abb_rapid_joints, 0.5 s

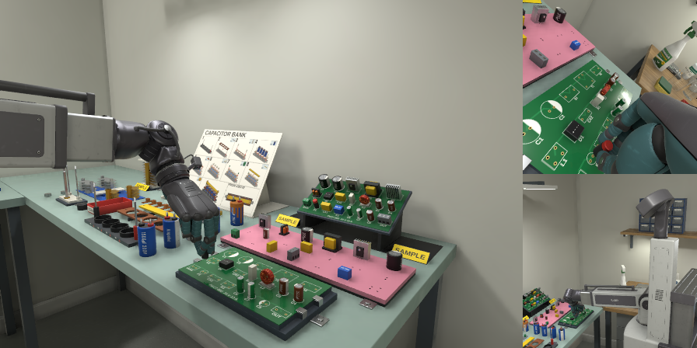R joints -7 84 57 -37 -83 93, 614 -37 57, 2 1 -100, 16 -99 0, 2, tips 16 40 121, 24 61 123, 6 52 122, -8 28 64, -17 31 57. Torso joints 691. Base. Camera 309 -566 312, 64 75 -18, 76 -65 0
MoveAbsJ [-7.4,83.6,57.0,-36.9,-83.1,93.0], vmax, fine, tool0;
g_MoveTo 1.8;
Set_thumb [15.6,40.0,121.0];
Set_index [23.6,61.3,122.6];
Set_middle [6.3,52.4,122.0];
Set_ring [-7.9,28.4,64.4];
Set_little [-17.1,31.1,56.6];
Set_torso [691.4];
Set_base [0.0,0.0,0.0];

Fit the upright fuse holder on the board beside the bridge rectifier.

MoveAbsJ [-7.3,83.5,60.0,-37.2,-85.0,94.3], vmax, fine, tool0;
g_MoveTo 0.0;
Set_thumb [15.6,51.0,117.0];
Set_index [21.6,48.8,119.1];
Set_middle [6.3,50.9,121.4];
Set_ring [-8.1,28.5,63.6];
Set_little [-16.6,31.2,57.3];
